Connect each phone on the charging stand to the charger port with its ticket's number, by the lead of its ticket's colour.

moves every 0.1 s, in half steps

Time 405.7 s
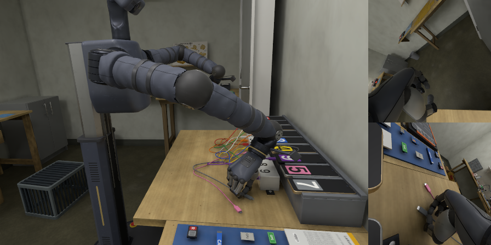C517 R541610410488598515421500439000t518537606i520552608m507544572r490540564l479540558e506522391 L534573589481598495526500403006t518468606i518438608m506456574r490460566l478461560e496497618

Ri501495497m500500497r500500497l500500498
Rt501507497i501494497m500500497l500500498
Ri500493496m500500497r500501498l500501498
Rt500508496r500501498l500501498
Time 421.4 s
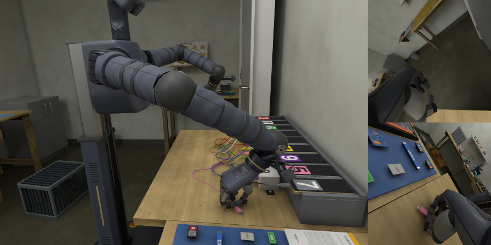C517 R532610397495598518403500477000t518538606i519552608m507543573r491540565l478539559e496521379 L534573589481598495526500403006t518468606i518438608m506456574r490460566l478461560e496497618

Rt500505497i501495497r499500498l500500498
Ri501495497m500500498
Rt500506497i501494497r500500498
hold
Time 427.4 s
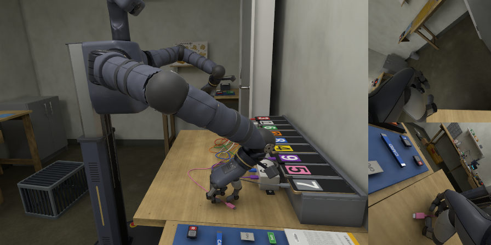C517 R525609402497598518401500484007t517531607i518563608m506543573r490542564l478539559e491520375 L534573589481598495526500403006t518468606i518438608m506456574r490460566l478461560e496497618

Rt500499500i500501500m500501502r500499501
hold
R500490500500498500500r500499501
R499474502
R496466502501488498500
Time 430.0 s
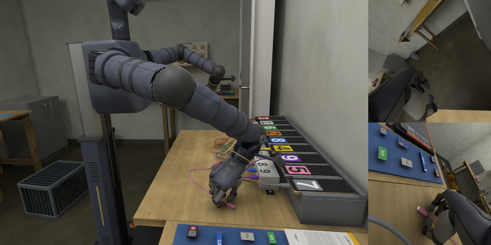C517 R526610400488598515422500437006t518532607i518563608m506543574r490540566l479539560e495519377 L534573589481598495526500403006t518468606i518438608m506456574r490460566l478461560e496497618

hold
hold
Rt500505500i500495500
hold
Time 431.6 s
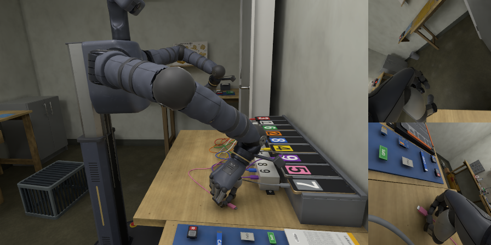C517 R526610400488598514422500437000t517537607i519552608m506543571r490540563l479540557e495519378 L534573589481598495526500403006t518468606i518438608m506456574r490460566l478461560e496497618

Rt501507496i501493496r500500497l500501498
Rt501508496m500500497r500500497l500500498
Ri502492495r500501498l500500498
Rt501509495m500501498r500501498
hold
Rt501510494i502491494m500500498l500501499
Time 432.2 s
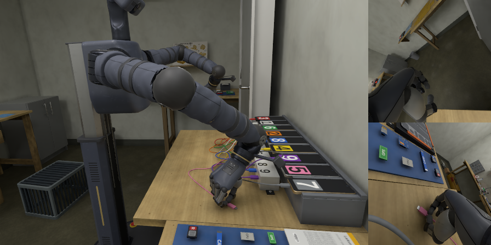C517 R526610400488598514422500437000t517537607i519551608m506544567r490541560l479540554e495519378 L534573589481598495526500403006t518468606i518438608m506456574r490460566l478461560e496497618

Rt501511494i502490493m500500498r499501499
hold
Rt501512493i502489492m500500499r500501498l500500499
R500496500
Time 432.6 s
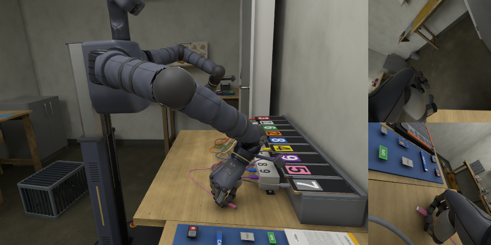C517 R526610400488598514422500437000t517538607i520551608m507544565r490542558l478541553e495519378 L534573589481598495526500403006t518468606i518438608m506456574r490460566l478461560e496497618

R500480500t502513492i502488491m500500498l500500498
R502460501500498500500
R505440503500494500500e494464490
R510430506502488501500t502514492i503487491m500501499r500501499l501501499e500460496
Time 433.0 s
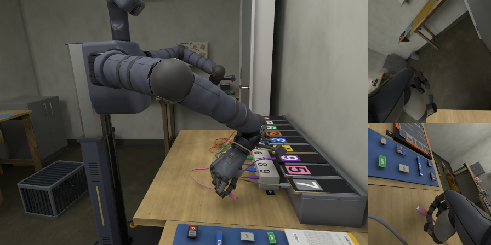C517 R527600400488598514424500435000t517538607i519551608m507544563r490543557l478541551e494514376 L534573589481598495526500403006t518468606i518438608m506456574r490460566l478461560e496497618

R524440514501474503500
R539456521500462500500i503487491
R547468523500454500500t502515491i503486490
R552474526500452500500t502514492i503487491
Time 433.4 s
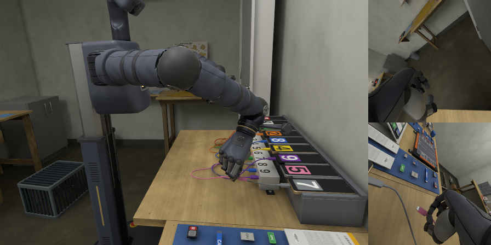C517 R534591404484598511443500418000t517538607i519551608m507545563r490544556l479542551e498509379 L534573589481598495526500403006t518468606i518438608m506456574r490460566l478461560e496497618

R560484529500452500500
R562494528500454500500
R563500526498458499500
R559504522498464499500
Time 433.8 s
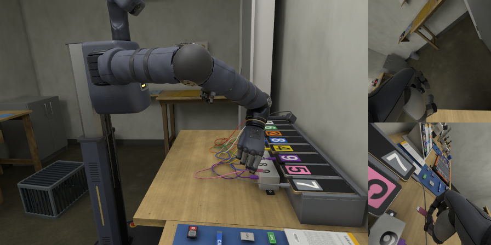C517 R549589410481598504477500403000t517538607i519551608m507545563r490544556l479542551e506507389 L534573589481598495526500403006t518468606i518438608m506456574r490460566l478461560e496497618

R551508512500478500500t503517490i504485489
R538508502501490498500t503519487i504482486
R522504499t503518488i504483487r499500499
Rt502514491i503487490m500500499
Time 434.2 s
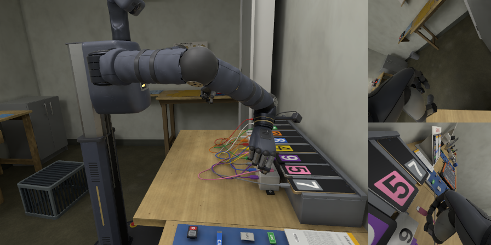C517 R556591411481598503485500401000t517538607i519551608m507545563r490544556l479542551e510508394 L534573589481598495526500403006t518468606i518438608m506456574r490460566l478461560e496497618

hold
Ri503487491
R500500500500502500500
R504498498499508502500
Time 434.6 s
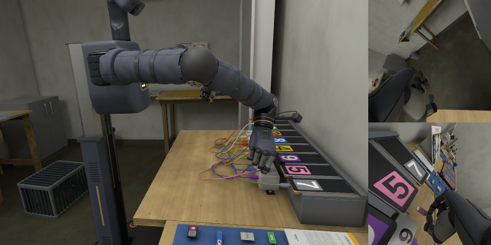C517 R556591411481598503484500401000t517538607i519551608m507545562r489543556l478542551e510508394 L534573589481598495526500403006t518468606i518438608m506456574r490460566l478461560e496497618

R509496496500512504500
R518496497500510504500
R523498497501508503500
R518500497
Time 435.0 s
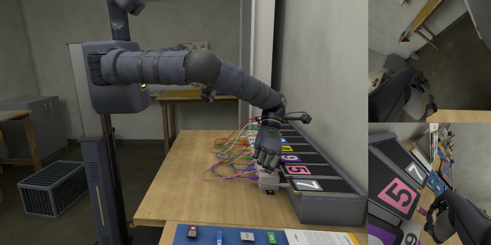C517 R560590410479598505477499403000t517538607i519551608m507545562r489543556l478542551e512510397 L534573589481598495526500403006t518468606i518438608m506456574r490460566l478461560e496497618

R513500498
R510500499
R511498497t502515490i503486489m500500501
Rt503518488i504483487
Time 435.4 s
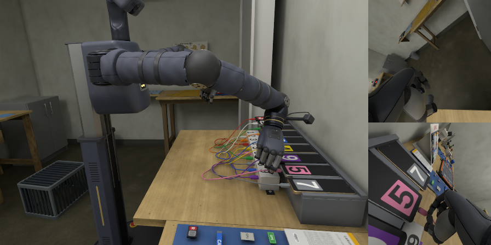C517 R561590409478597505476500403000t517538607i519552609m507545562r489543556l478542551e512511399 L533573589481598495526500403006t518468606i518438608m506456574r490460566l478461560e496497618

Rt504520486i505481485
R507500500t504523483i505479482
Rt505525481i506477480
Rt506527478i507475477
hold
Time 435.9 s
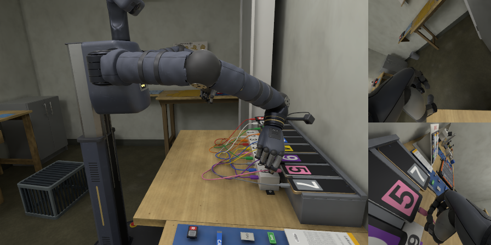C517 R561590410478598505476500403000t517539607i519552609m507545563r489543556l478542551e513511399 L533573589481598495526500403006t518468606i518438608m506456574r490460566l478461560e496497618

R510500499i507475476
R515500498
R518498497
R518498497
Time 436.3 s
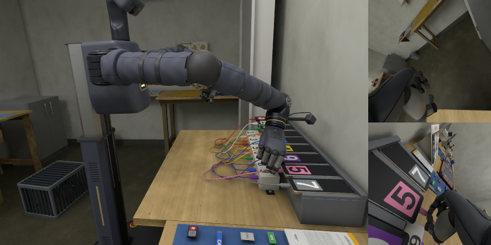C517 R562590409478597505476499403000t516539607i519552609m507545563r489543556l478542551e513511400 L533573589481598495526500403006t518468606i518438608m506456574r490460566l478461560e496497618

R515498498
hold
hold
R503498499498500499500t506527478
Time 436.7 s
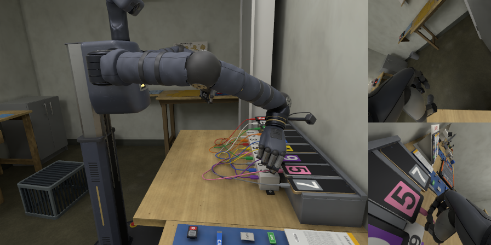C517 R562590409478597505477499403000t516539607i519552609m507545563r489543556l478542551e513511400 L533573589482598495526500403006t518468606i518438608m506456574r490460566l478461560e496497618

R491500499t504521484i505480482m500500502r500499501l500499501
R488500500501500503500t502507493i502495493m500497504r500499503l501498504
R490500501t501495499i499508498m500499509r500498508l501498507
R492498502500500500500t500492501i498510499m500500506r500498505l500499505
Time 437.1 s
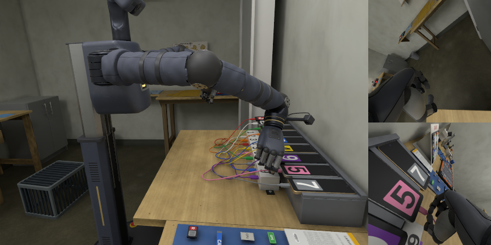C517 R561590410478597505477499403000t518538606i519556606m507543570r490541562l479540556e513511399 L534573589481598495526500403006t518468606i518438608m506456574r490460566l478461560e496497618

R495494501t500490502i498511501m500500506r500499503
R494480499499496497500t500495500i499505501r500500502l500500502
R484468495500492496500t500499499i500501500m499500502
R464462486500496496500i500499500m499501501r500500502
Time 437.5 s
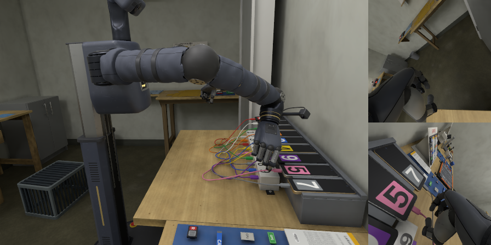C517 R558585409480598503480499402007t517531606i518563608m506543574r490541564l478540558e511507395 L534573589481598495526500403006t518468606i518438608m506456574r490460566l478461560e496497618

R443462471499502497500t500501500l501500501
R422468456499510497500i500499500m500500501r500499501e446468430
R406476444500516500500r500499501e431474421
R397476438502518501500e418484418
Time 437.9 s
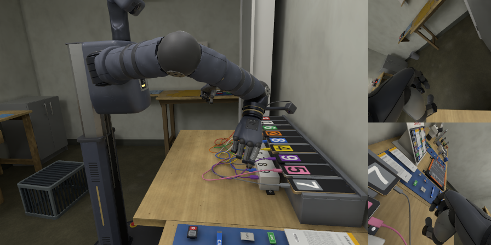C517 R543579401482598504473499404006t517532606i518563608m506543574r490540566l479539559e499501380 L534573589481598495526500403006t518468606i518438608m506456574r490460566l478461560e496497618

R394476436501518503500e409486422
R396478440499518502500e411492435
R406478446499518502500
R430482458501514503500
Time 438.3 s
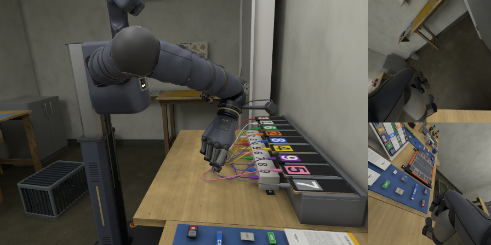C517 R519574387483598507460500409006t517532607i518563608m506543574r490540566l479539559e479499365 L534573589481598495526500403006t518468606i518438608m506456574r490460566l478461560e496497618

R454490472501508503500
R478496487499504502500
hold
hold
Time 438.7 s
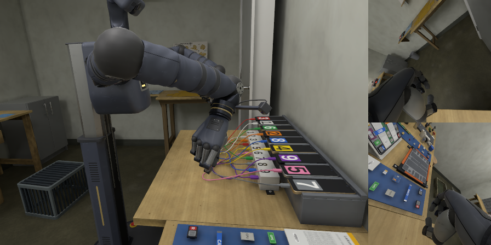C517 R515573384483598508457499410006t517532607i518563608m506543574r490540566l479539559e472500362 L534573589481598495526500403006t518468606i518438608m506456574r490460566l478461560e496497618

hold
hold
hold
hold
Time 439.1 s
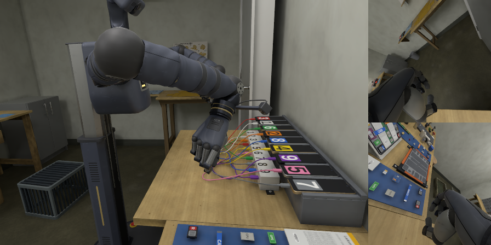C517 R515573384482598508457499410006t517532607i518563608m506543574r490540566l479539559e472500362 L534573589481598495526500403006t518468606i518438608m506456574r490460566l478461560e496497618

R500500500
hold
hold
hold
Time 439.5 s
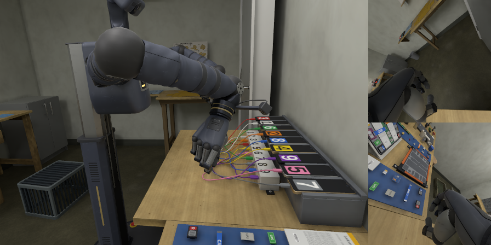C517 R515573384482598508457499410006t517532607i518563608m506543574r490540566l479539559e472500362 L534573589481598495526500403006t518468606i518438608m506456574r490460566l478461560e496497618

done
